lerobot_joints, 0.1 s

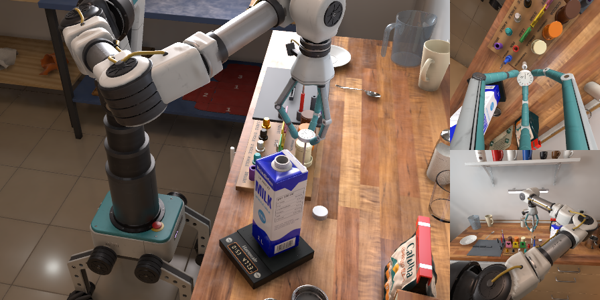R joints 111 57 -88 106 103 -102 42, 567 -305 1070, 2 0 -100, 99 16 2, 32, tips 0 -22 198, 19 11 199, -20 12 199. Torso joints 317. Base. Camera 582 -1231 1770, -16 76 -63, 98 21 0
{"j1.pos": 110.6, "j2.pos": 56.8, "j3.pos": -87.9, "j4.pos": 106.3, "j5.pos": 102.5, "j6.pos": -102.4, "j7.pos": 41.6, "grip.pos": 18, "thumb_x.pos": 0.0, "thumb_y.pos": -21.8, "thumb_z.pos": 198.3, "index_x.pos": 19.2, "index_y.pos": 11.1, "index_z.pos": 198.9, "middle_x.pos": -19.7, "middle_y.pos": 12.1, "middle_z.pos": 198.7, "t1.pos": 317.3, "forward.pos": 0.0, "left.pos": 0.0, "turn_left.pos": 0.0}

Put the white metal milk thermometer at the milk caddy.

{"j1.pos": 109.9, "j2.pos": 57.1, "j3.pos": -88.1, "j4.pos": 106.7, "j5.pos": 102.0, "j6.pos": -101.8, "j7.pos": 41.6, "grip.pos": 10, "thumb_x.pos": 0.0, "thumb_y.pos": -7.9, "thumb_z.pos": 194.3, "index_x.pos": -2.7, "index_y.pos": 0.0, "index_z.pos": 191.0, "middle_x.pos": 1.2, "middle_y.pos": 1.2, "middle_z.pos": 190.9, "t1.pos": 317.3, "forward.pos": 0.0, "left.pos": -0.1, "turn_left.pos": 0.0}
